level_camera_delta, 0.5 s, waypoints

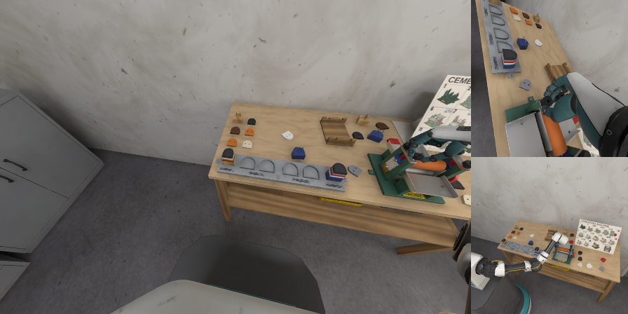R 591 418 310, -4 100 -2, -57 0 82, 18, tips 15 31 124, 24 64 125, 7 64 125, -10 42 56, -22 42 51. Base. Camera 578, -2 80 60, 100 2 0

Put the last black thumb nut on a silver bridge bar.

R500504500500514500486t501512497i499493498m500495498r500500500l500500500 B500500500
